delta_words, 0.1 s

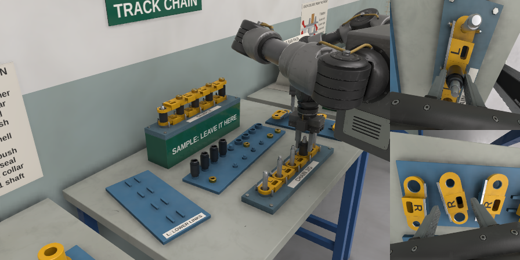R 455 600 1476, 0 100 0, 93 0 -36, 62. L 365 594 1112, 0 100 0, 76 0 -65, 34. Base. Camera 667, -2 42 91, 100 4 0

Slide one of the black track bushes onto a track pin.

R right 0 L down 1 tipaway 0 open 10 B500500500
